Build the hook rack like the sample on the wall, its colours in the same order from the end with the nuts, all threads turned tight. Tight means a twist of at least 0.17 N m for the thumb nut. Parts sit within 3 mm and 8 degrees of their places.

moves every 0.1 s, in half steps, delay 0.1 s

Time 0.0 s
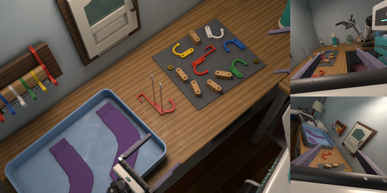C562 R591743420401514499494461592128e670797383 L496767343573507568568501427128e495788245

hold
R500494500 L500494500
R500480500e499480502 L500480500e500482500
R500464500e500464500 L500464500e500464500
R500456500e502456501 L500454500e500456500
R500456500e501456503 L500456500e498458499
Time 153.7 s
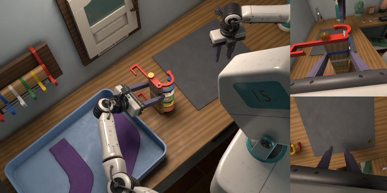C562 R562794451499600500596501529042e636725438 L490791414569550553561499421073e465750307

R605552544502452499500
R606554543502452499500
R605554544500452500500e551516452
R599550541500456500500e541516459
R577538531502464499500e527510471
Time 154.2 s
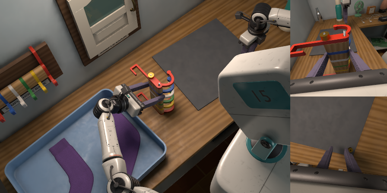C562 R594811465499600499570501571042e657732423 L490791414569550553561499421073e465750307

R554526522502476499500e517508480
R526512512502488499500e509506489
R507504505e502498499
hold
R498498501500500500500
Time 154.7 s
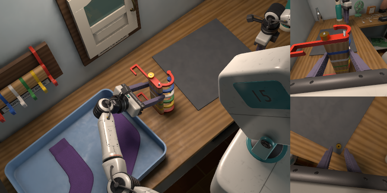C562 R604815469500600500559500581042e660733420 L490791414569550553561499421073e465750307

hold
R500504500
R499522498
R502540499
R502550499
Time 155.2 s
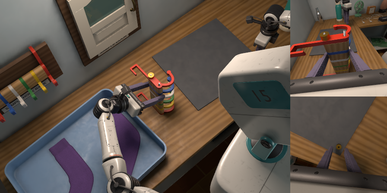C562 R604819469500600500559500581042e659732420 L490791414569550553561499421073e465750307

R500554500
R500544500
R500528500500500500500
R502514499
hold
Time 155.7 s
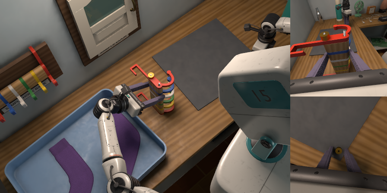C562 R604830468500600500559500581042e656731424 L490791414569550553561499421073e465750307

hold
R498500501500500500460
R498500501500500500460
R500500500500500500460
hold
R500500500500500500477
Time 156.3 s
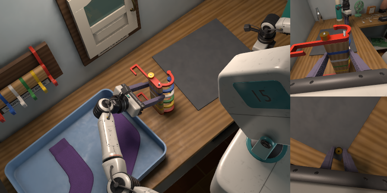C562 R604830468500600500559500581023e656731424 L490791414569550553561499421073e465750307

hold
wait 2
R497472500500498500500
R492444497500494500500e514506485
R475426487500478500500e511508488
R456416480502460499500e500502500
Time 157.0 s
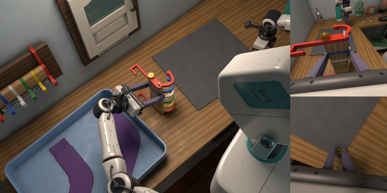C562 R603822468500600500555500583022e658731422 L490791414569550553561499421073e465750307

R439414473500446497500e486498515
R429420467500438497500
R424426465502434499500
R424432465502432499500
R424438465502432499500
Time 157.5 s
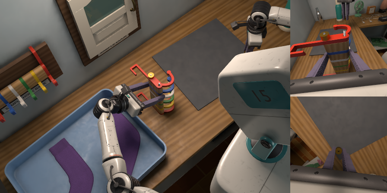C562 R585799459501600503502497600022e654731426 L490791414569550553561499421073e465750307

R424444465502434499500
R424452465502434499500
R424460465500434497500
R424464465500434497500
R424466465500434500500
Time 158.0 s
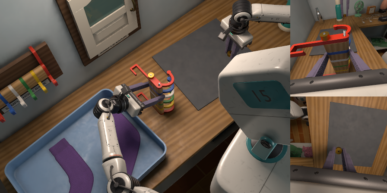C562 R564785450501600505441496581022e640725437 L490791414569550553561499421073e465750307

R426466467500434500500e435470525
R426464467499432498500
R424464465500432497500
R424466465502434499500
R426466467500434500500
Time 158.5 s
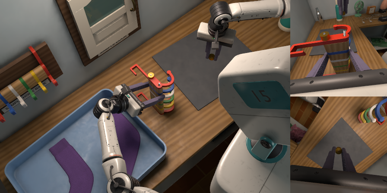C562 R543776440500600506404498528022e620717444 L490791414569550553561499421073e465750307

R427466465499434498500
R427466465499434498500e423472501
R426466467499432498500e427468495
R427470465499432498500e427478492
R427474465500434500500e426482488
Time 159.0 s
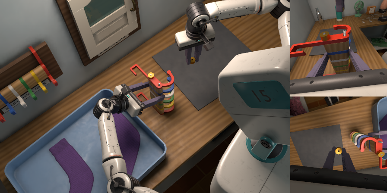C562 R523766430499600504406500465022e598710445 L490791414569550553561499421073e465750307

R427482465499434498500
R427488465499432498500
R429498467499432498500
R429502467497432500500
R430506466497434500500
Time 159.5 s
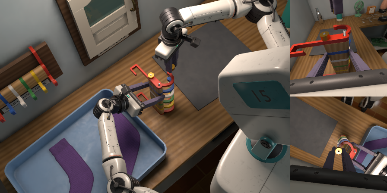C562 R503763420499600501447501416022e577707440 L490791414569550553561499421073e465750307

R435508469500440500500
R449508475500452500500
R464506483498466501500
R483504493498482501500
R496500498
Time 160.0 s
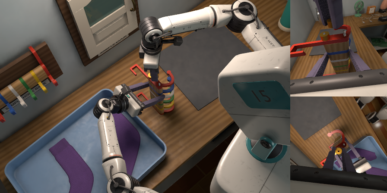C562 R489765413500600499490499401022e560709433 L490791414569550553561499421073e465750307

hold
hold
R512502487
R522504473502500499500
R519508476
R511512485
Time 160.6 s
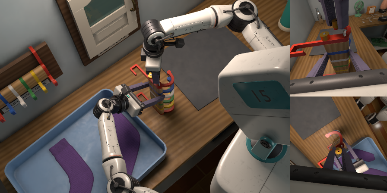C562 R491765411500600500490500401022e562709433 L490791414569550553561499421073e465750307

R505514493
R502514499
R500512500
R501510502
R501508502
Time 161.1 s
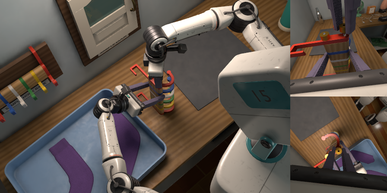C562 R492768408500600500490500400022e562710434 L490791414569550553561499421073e465750307

hold
R500500500
hold
R500500500
R500506500e502492499
R500512500500508500500e500498500
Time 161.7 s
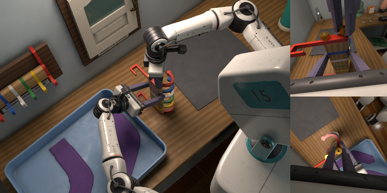C562 R492769408500600500490500401022e562711434 L490791414569550553561499421073e465750307

R498508501500548500500e500498500
R500502500500588500500
R500502500500606500500
R500502500500610500500
R500502500500612500500
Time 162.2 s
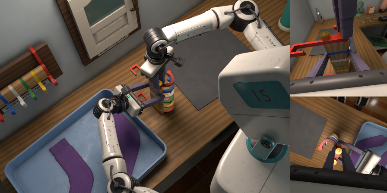C562 R492771409500600500431500428022e563709434 L490791414569550553561499421073e465750307

R500502500500612500500
R500502500500612500500e502484496
R500502500500610500500
R499502498500610500500
R497502500502612499500
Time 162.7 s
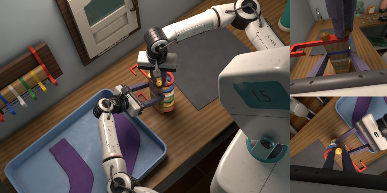C562 R493771409500600500403500525022e563706434 L490791414569550553561499421073e465750307

R497502500500612500500
R497502500501610502500e502484496
R498502501501610502500
R498502501501612502500
R498502501501612502500
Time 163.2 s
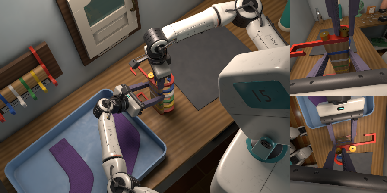C562 R493771408500600500475500597022e563703432 L490791414569550553561499421073e465750307

R498502501501610502500e501480492
R498502501501610502500
R498502501502612499500
R498502501502612499500
R498502501501612502500
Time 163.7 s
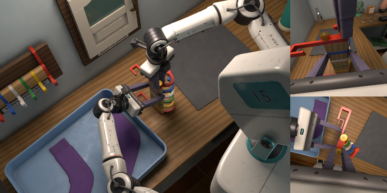C562 R493771408501600500573500569022e564698431 L490791414569550553561499421073e465750307

R498502501503610500500
R498502501502610499500e498474486
R498502501500612500500
R498502501501612502500
R498500501502610499500
